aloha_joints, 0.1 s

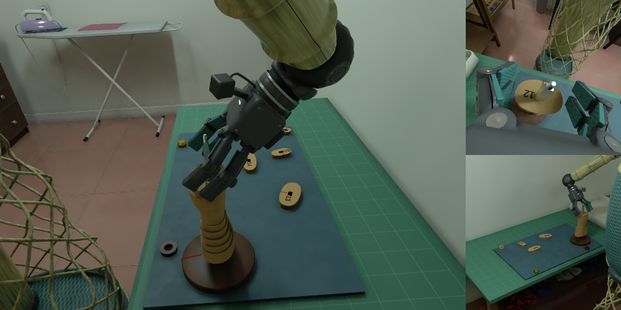R joints 105 37 45 92 135 88 37, 626 -245 230, -71 3 -70, 4 100 1, 94. Torso joints 818. Camera 653 -638 498, 5 84 -54, 99 -9 -5
[1.827, 0.642, 0.778, 1.614, 2.361, 1.528, 0.650, 0.84, 0.818]

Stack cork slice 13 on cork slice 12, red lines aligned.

[1.836, 0.628, 0.787, 1.578, 2.372, 1.564, 0.632, 0.84, 0.818]
